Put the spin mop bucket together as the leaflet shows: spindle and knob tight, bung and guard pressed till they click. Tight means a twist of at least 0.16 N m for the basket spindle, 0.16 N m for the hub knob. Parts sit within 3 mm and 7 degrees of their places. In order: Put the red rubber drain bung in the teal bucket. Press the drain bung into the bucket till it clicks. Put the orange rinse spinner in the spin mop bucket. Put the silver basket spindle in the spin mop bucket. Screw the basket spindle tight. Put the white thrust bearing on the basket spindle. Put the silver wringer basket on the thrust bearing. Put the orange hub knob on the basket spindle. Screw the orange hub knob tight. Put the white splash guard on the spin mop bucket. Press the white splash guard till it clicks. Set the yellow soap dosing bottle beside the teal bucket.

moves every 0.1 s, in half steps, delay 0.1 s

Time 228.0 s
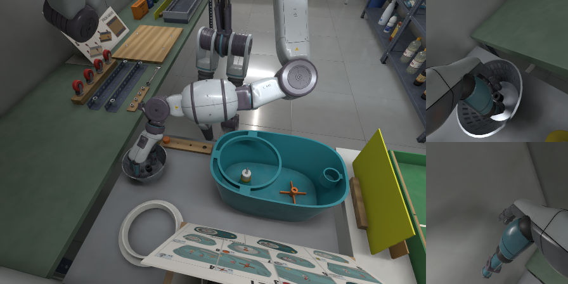C552 R426491346530543415408489462119t521486652i530630654m506630655e388571435 L434680366500600500553500585029t522466653i533417654m509417654e562608400

Lt500496500i500504500m500505500
Lt500502500i500504500m500505500
Li500504500m500505500
Li500504500m500505500
Li500504500m500499500
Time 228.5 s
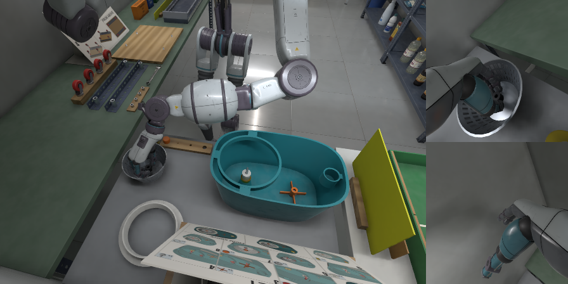C552 R426491346530543415408489462119t521486652i530630654m506630655e388571435 L434680366500600500553500585020t522464653i533423654m509424655e562608400

Li500504500m500499499
Li500504500m500498500
Lt500495499i500501499m500504499
Lt501491498i499502499m500506499
Lt501493499
